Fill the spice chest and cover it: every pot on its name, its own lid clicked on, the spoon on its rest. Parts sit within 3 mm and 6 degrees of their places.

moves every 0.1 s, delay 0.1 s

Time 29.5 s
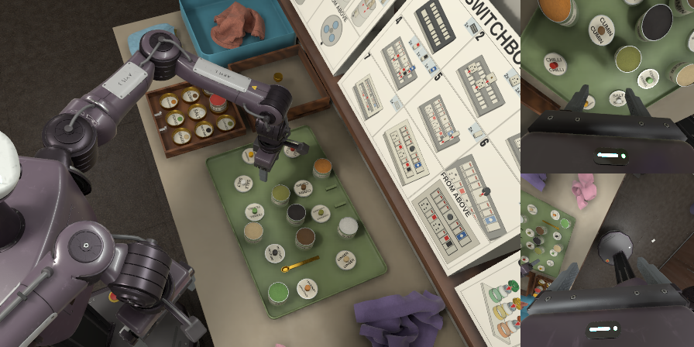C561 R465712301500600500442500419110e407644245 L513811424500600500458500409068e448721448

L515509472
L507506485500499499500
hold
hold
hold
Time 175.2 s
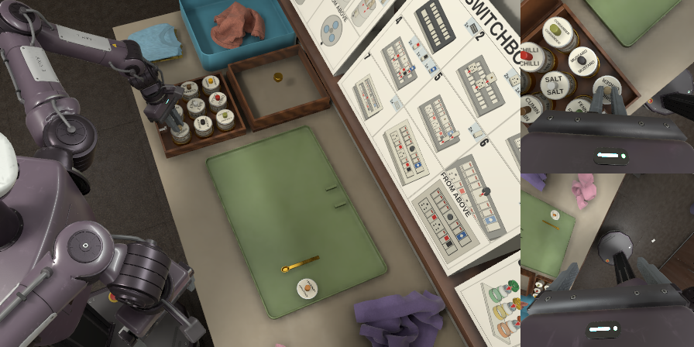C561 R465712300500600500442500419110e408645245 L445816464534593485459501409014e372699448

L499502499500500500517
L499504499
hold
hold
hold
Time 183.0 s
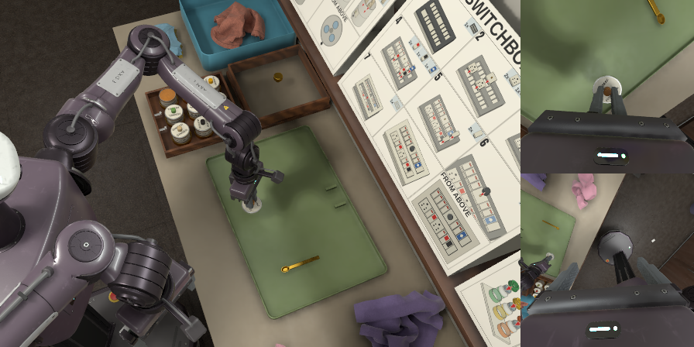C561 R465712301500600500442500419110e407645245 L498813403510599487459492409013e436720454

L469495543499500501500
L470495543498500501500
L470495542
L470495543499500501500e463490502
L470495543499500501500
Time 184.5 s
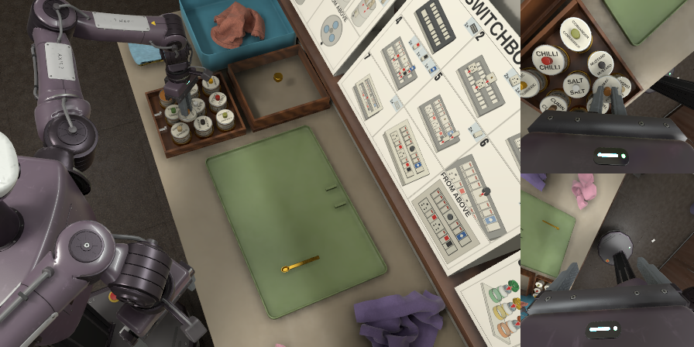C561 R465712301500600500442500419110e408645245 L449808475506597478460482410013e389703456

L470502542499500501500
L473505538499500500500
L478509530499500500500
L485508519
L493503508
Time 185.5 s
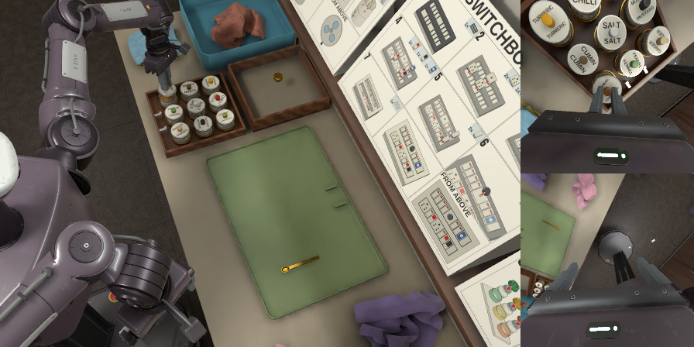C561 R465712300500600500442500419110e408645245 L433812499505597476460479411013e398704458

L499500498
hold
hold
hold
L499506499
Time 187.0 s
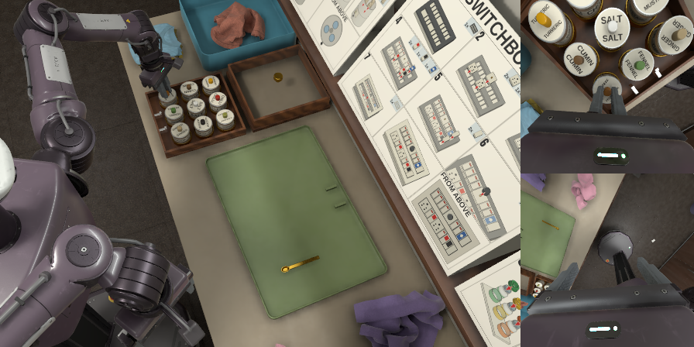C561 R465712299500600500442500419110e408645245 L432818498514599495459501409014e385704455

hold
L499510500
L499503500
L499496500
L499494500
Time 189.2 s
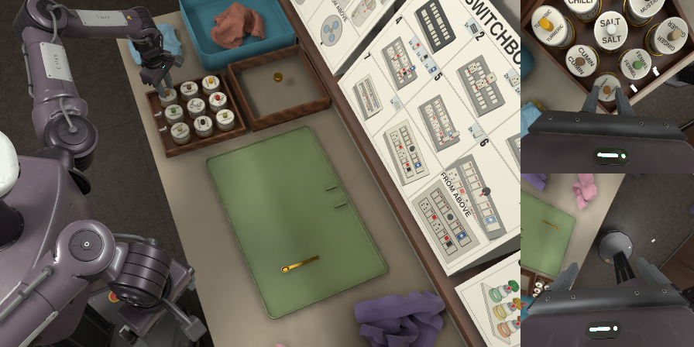C561 R465712301500600499442500419110e408645245 L433813498513599494456500410030e384702454

L524475469501519501500
L531485461501521501500e506495501
L534493459500521501500e510501504
L535498459500521501500
L534500459501520501500
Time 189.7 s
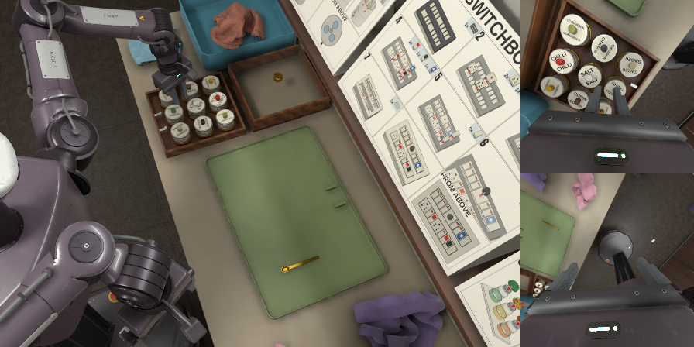C561 R465712300500600500442500419110e408645245 L448804480508599492427500432023e385696453

L534499458501520500500
L534499458501521500500
L533499458501521501500
L534499458501520501500
L534499458501520500500
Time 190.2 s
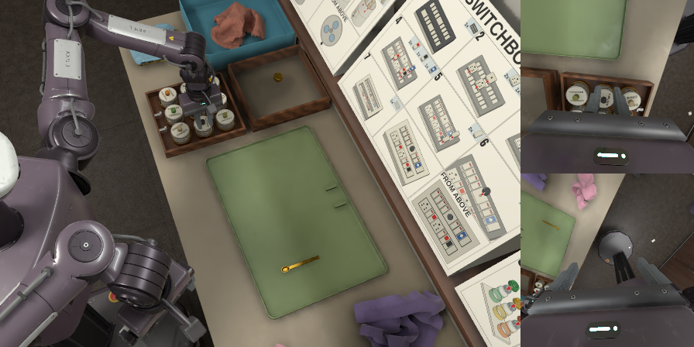C561 R465712300500600500442500419110e407645245 L465804459504600491408500462023e398700457

L534499458501520500500
L534499458501520500500
L534499458501521500500
L534499459501521500500
L534499459501520500500
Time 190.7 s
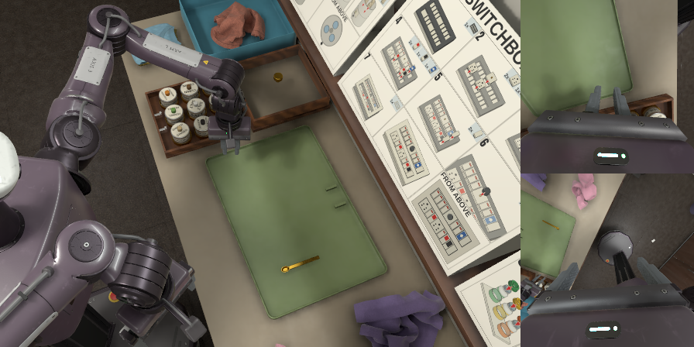C561 R465712301500600499442500419110e407645245 L487804434499600493400500505023e418711459

L534499458501520499500
L534499458501520499500e548518482
L534499458501520499500e549510478
L534499458502521499500e549503474
L533499458502521499500e546500471
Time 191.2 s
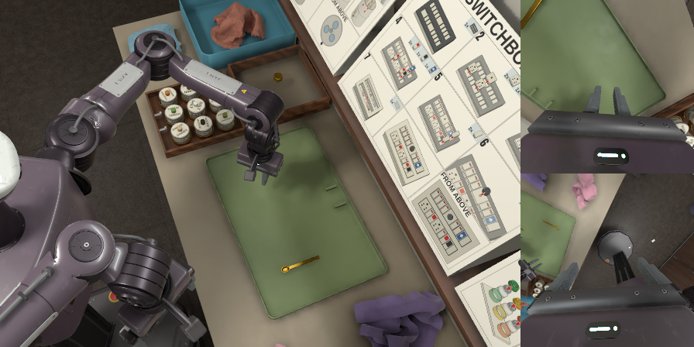C561 R465712301500600499442500419110e407645245 L506805412498600495409500542023e443722451

L534499458501520499500e545495467
L533500458501520499500e542488464
L533499459501520499500e541483459
L534500459501520499500e537482454
L534502458500521498500e533482450
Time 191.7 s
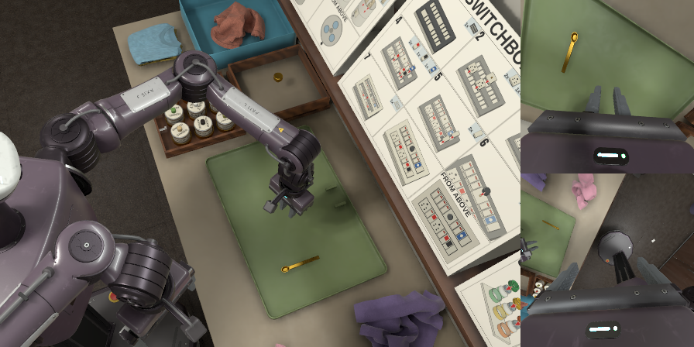C561 R465712300500600499442500419110e407645245 L524805391497600498430499571023e467718432

L533505459500521498500e529485445
L532507461501519498500e525494442
L526512467501515498500
L519515475500510499500
L509510488500505499500
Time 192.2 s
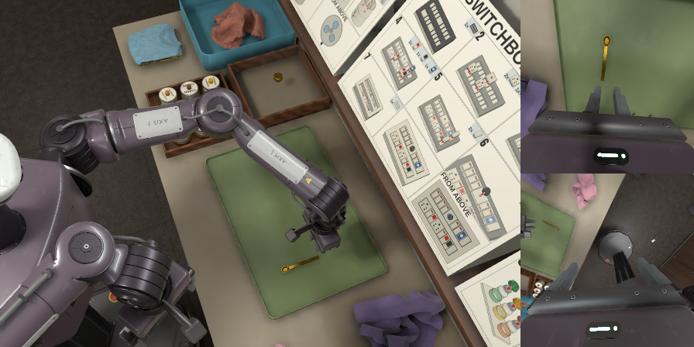C561 R466712300500600500442500419110e407645245 L543810369499600500462499592023e482713404

hold
hold
hold
hold
hold
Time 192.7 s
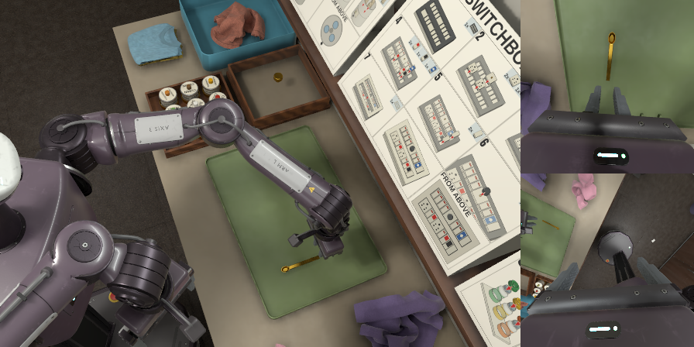C561 R465712301500600500442500419110e407645245 L545811367500600500464500593023e483715399

L498500500
hold
hold
hold
L498513501
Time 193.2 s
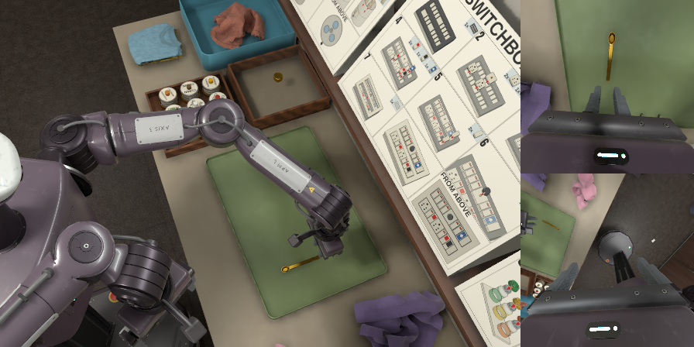C561 R465712300500600500442500419110e407645245 L545812367500600500464500593023e483715399

L498528503
L498537502
L499537501
L498528500
L498516500
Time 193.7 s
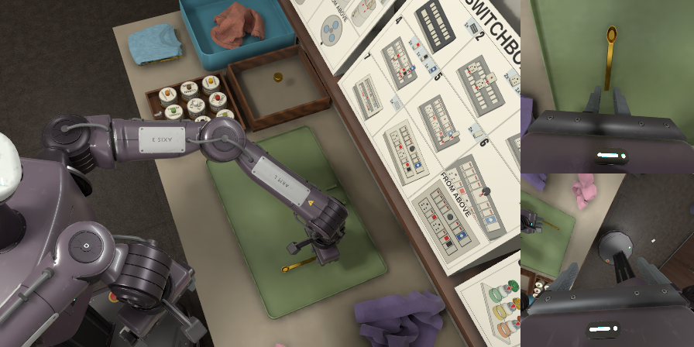C561 R466712300500600500442500419110e407645245 L544828368499600500464500593023e483724395

L498506500
L498501500
hold
hold
L497496500500493500505
L496492500500485500500
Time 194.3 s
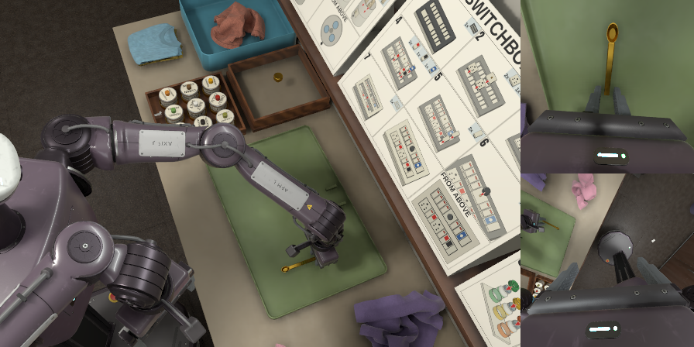C561 R465712300500600500442500419110e407645245 L545831368500600500464500593023e483727393

L494488500500475500500
L491487499500466500500
L489487499500462500500
L489488499500462500500
L489489499500462500500
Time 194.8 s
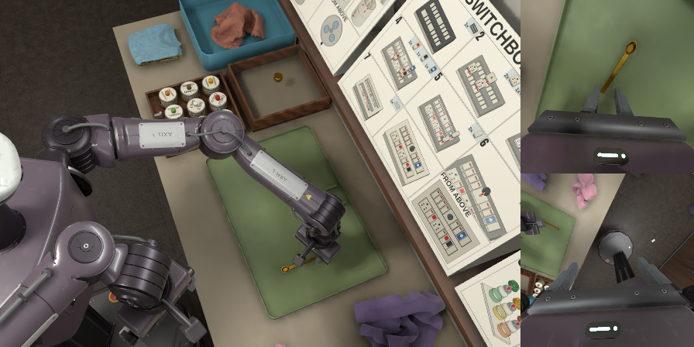C561 R465712300500600500442500419110e407645245 L541826368500600500423500564028e482726400

L488489498500462500500
L488489498500462500500e497501509
L488489499500462500500e498499508
L488490499500462500500
L488490498500462500500e498501506
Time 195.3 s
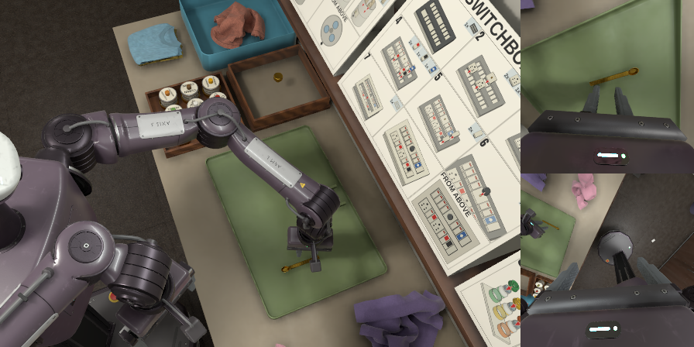C561 R465712300500600500442500419110e407645245 L536820367501600500400501503028e479726408

L488490499500462501500e498492506
L488490499499462500500e500489506
L487490499500462500500e499490506
L487491498500461500500e500489504
L487491498500461500500e500486504
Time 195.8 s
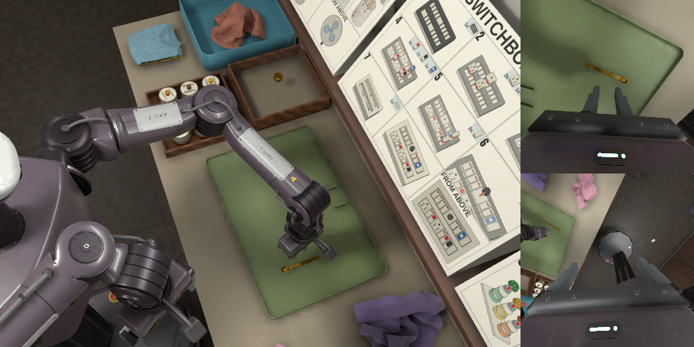C561 R465712300500600500442500419110e408644245 L530815366501600500428500431028e478723414

L486491498500462500500e500482503
L486492498500462500500e498486504
L486494498499463500500e500491504
L488499499500471501500e499499502
L492501499500481500500e499502501
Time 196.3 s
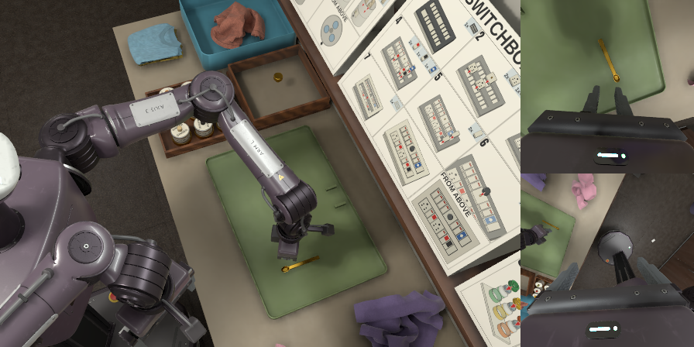C561 R465712300500600500442500419110e408645245 L524811366501600500486500401028e477715417

L495501500500491500500e500503500
hold
hold
hold
hold
hold
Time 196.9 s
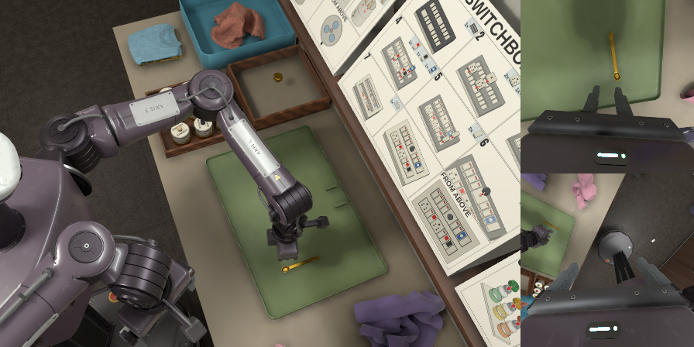C561 R465712300500600500442500419110e407645245 L521812365500600500510500400028e476716418

L501497499500506500495
L503495500500514500500
L506495500500525500500
L508495501500534500500
L509496501500537500500e504491490
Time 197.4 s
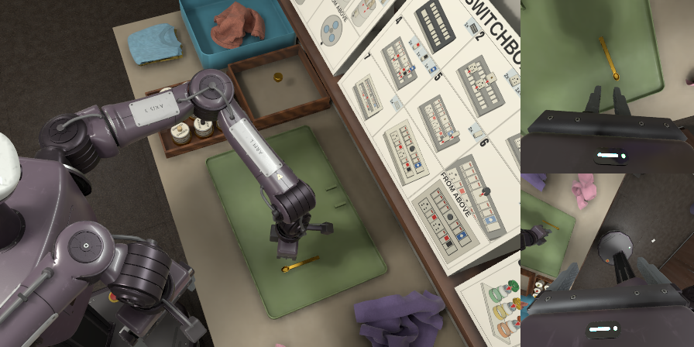C561 R465712300500600500442500419110e407645245 L523810366500600500481500402023e477714417

L510497500500538500500e505491489
L510498501500538500500e505491488
L510498501500538500500
L510498501500538499500
L510498500500538499500
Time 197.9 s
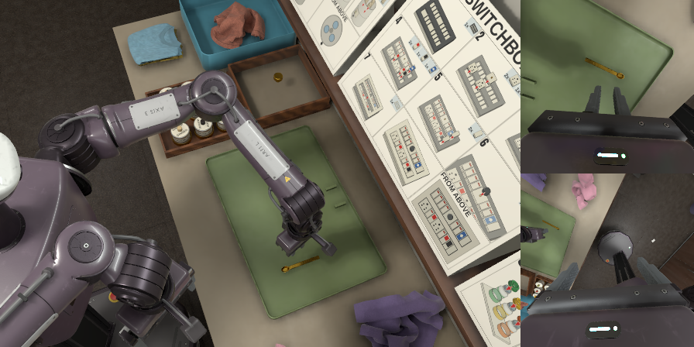C561 R465712300500600500442500419110e407645245 L529809366500600500421500439023e479709412

L510498501500538500500
L511499501500538500500
L510500501500538500500e504491485
L510500501500538500500e504496486
L510499501500538499500e504504487
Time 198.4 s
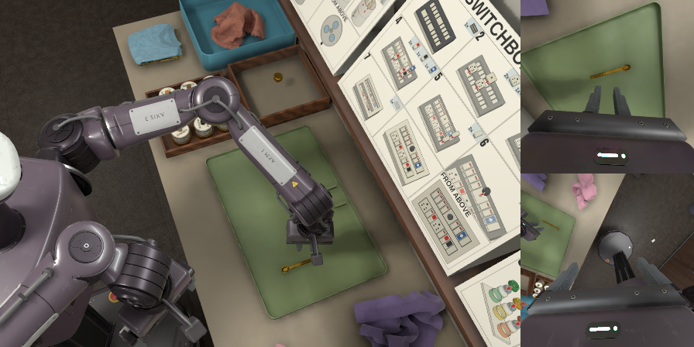C561 R465712300500600500442500419110e407645245 L535809367499600499400499500023e481706406

Re501499503 L509500501500538499500e503507490
L510500501500538499500e503507489
L509501501500538500500e503507488
Re502499502 L509501501500538500500e504508487
L509502501500537499500e503508487
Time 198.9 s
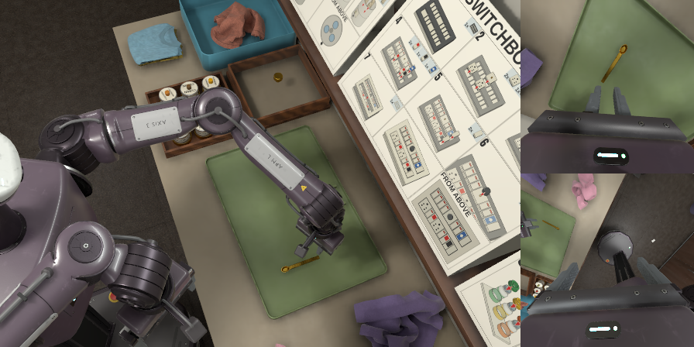C561 R465712300500600500442500419110e407645246 L542810368500600500431500572023e482708402

Re504498500 L507504501500529499500e503508488
L504505500500518500500e502508489
L501502500500509500500e501509494
hold
hold
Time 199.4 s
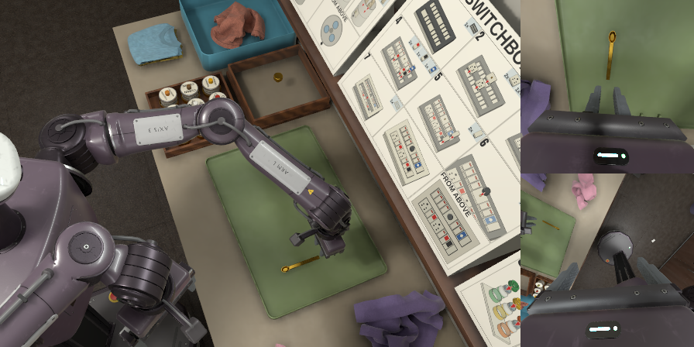C561 R466712300500600500442500419110e407645245 L545811368500600500463500593023e483711398

hold
L498514500
L497529500500501500500
L497537500
L498537500
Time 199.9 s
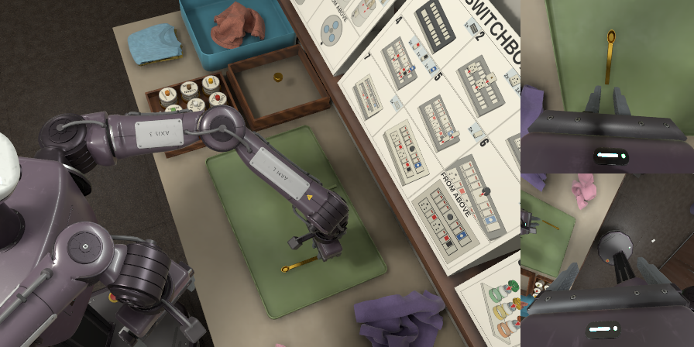C561 R465712300500600500442500419110e407644245 L545820368499600499464500593023e483715396

L498528500
L498516500
L498506500
hold
hold
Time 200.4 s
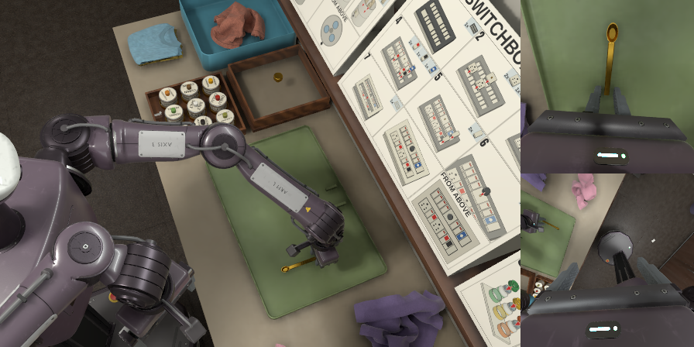C561 R465712300500600500442500419110e407644245 L545831368500600500464500593023e483724392

hold
L499500500500500500478
hold
hold
hold
hold
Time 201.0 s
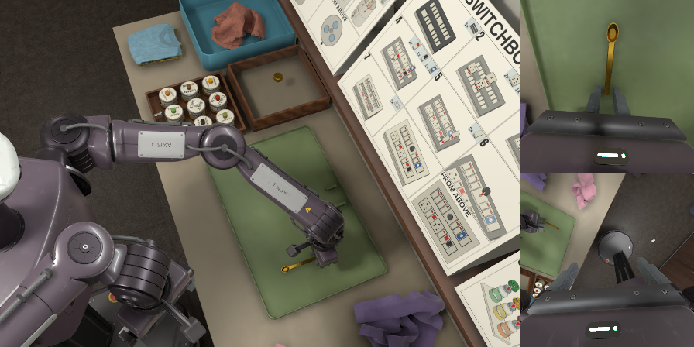C561 R465712300500600500442500419110e407644245 L545831368500600500464500593014e483724392

L498500500
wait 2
L495494503500499500500
L489483509500496499500
L481474518501493499500
L471473527501489499500e489476547
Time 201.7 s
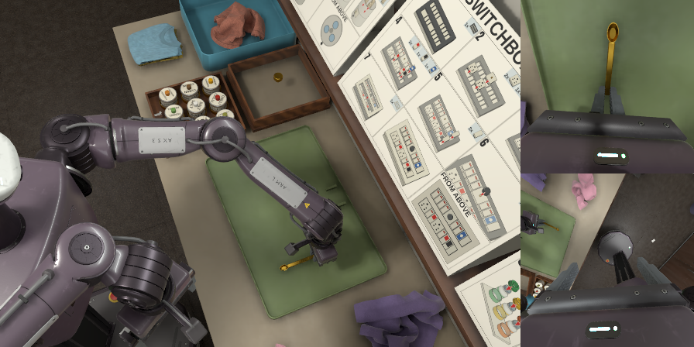C561 R466712300500600500442500419110e407644245 L543828369500600500462500592009e483721397

L465477532500487499500e483479551
L463481534500487499500
L463484535501486500500
L463486535501486500500
L462487535501487500500
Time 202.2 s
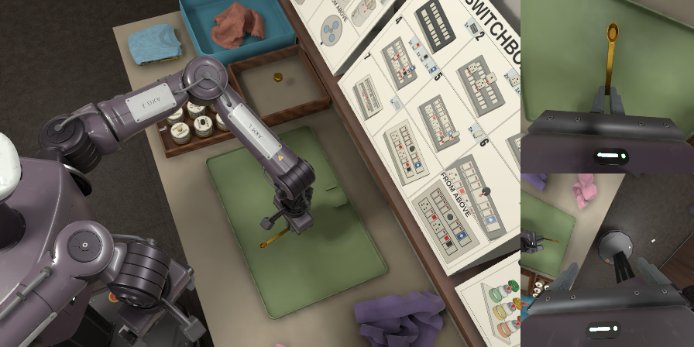C561 R465712301500600500442500419110e407645245 L525816387503600502441501581009e472711426

L462488535501486499500
L462490535501486499500
L461491536502487500500e462499530
L461492536502487500500e461501526
L462492535501486500500
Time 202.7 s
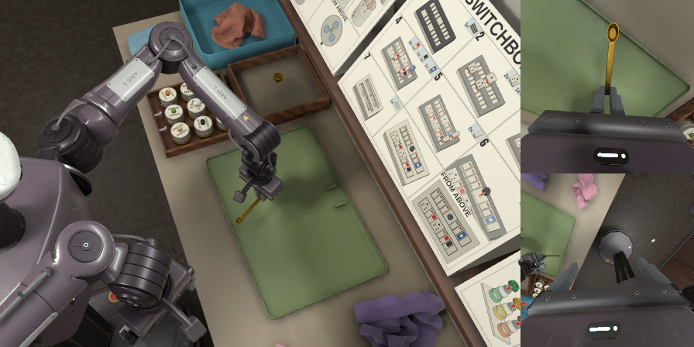C561 R465712301500600500442500419110e407645245 L505810407504600504422500563009e451709447

L462493536501486499500
L461494536502486499500
L461495535502487500500
L462496535501487500500
L462497535501486500500
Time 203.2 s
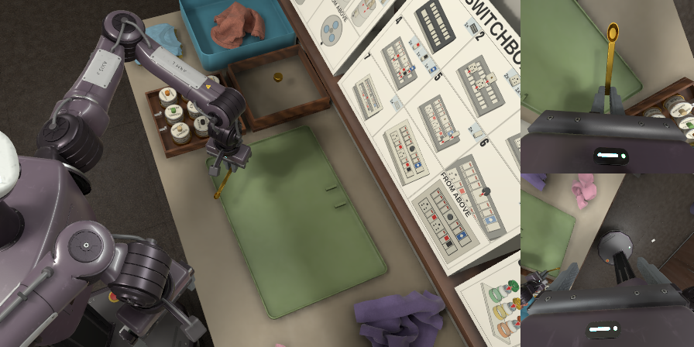C561 R465712301500600500442500419110e407644245 L486807425504600507409501542009e422715458

L461497535502486500500e453501501
L461498536502486500500e456491498
L461498537502486500500e460484496
L462499536502486500500e463478492
L462500536502487500500e468474491
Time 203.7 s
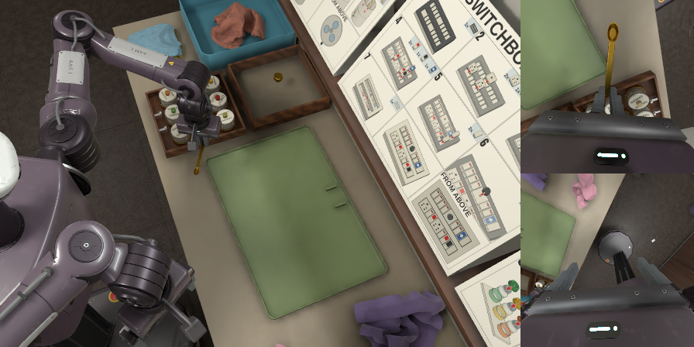C561 R465712301500600500442500419110e407645245 L463806448502599511401500514009e395714458

L462501536502487500500e471480490
L462502536502486500500e472487489
L462505536502486500500e474493489
L462506536502487500500e479497490
L462509535502487500500
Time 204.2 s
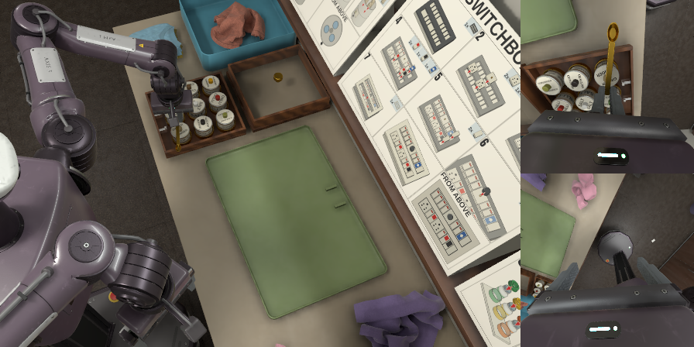C561 R465712301500600500442500419110e407645245 L444807466499599514400500490009e378705452

L462513534502486500500
L468516529502488500500
L477520521501492500500
L486517512501495500500e502508502
L494507504
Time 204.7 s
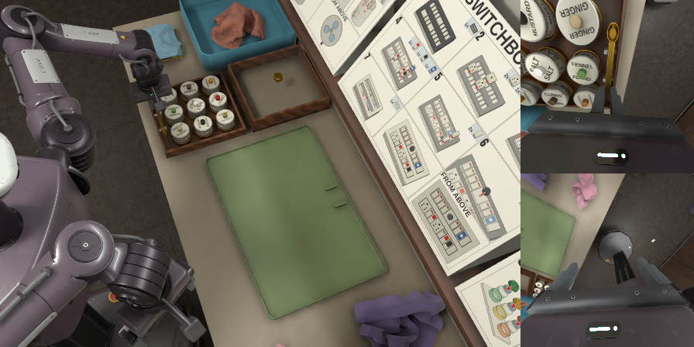C561 R465712301500600500442500419110e407645245 L424816485494599516406500466009e373704450

L498500500
L499498498500500500500
hold
L500502499
L500508500
